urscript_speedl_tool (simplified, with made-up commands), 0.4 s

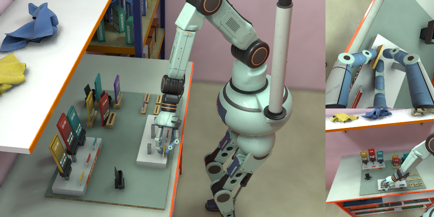R 0 1168 1174, -14 78 -61, -99 -8 12, 15, tips 0 -16 146, 13 8 146, -13 8 146. Base. Camera 1231, 0 63 77, 100 0 0

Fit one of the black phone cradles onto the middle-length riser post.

speedl(in_tool([0.005, 0.001, -0.006, 0.00, 0.00, 0.00]), a=5)
rq_move(223)
set_thumb([0.000, -0.003, 0.001])
set_index([0.004, 0.002, 0.000])
set_middle([0.000, 0.000, 0.000])
set_base([0.000, 0.000, 0.000])
